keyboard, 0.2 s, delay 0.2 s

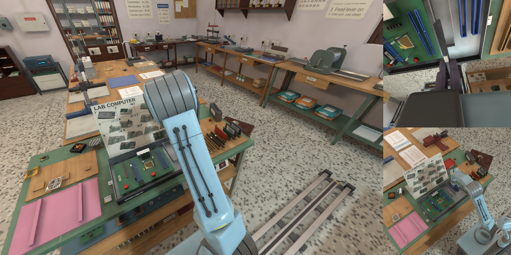R -95 514 569, 0 100 1, 86 0 51, 5. Base. Camera 666, 0 62 79, 100 0 0

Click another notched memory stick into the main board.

> a51 s25 x5
